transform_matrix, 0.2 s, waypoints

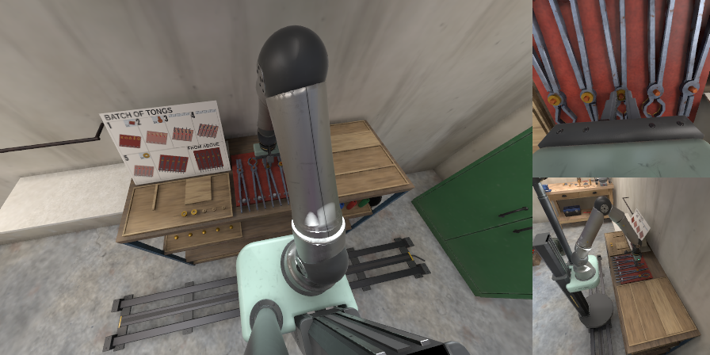R 469 40 37, 0 0 -100, 0 100 0, 14. Base. Camera -2 137 685, 52 -10 -85, -19 -98 0
matrix: -1.000 0.002 0.001 0.469 0.002 1.000 -0.001 0.040 -0.001 -0.001 -1.000 0.037; gripper: 0.014
base: 0.000 0.000 0.000

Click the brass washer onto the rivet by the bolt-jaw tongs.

matrix: -1.000 0.001 0.002 0.461 0.001 1.000 -0.001 0.056 -0.002 -0.001 -1.000 0.064
base: 0.000 -0.001 0.000
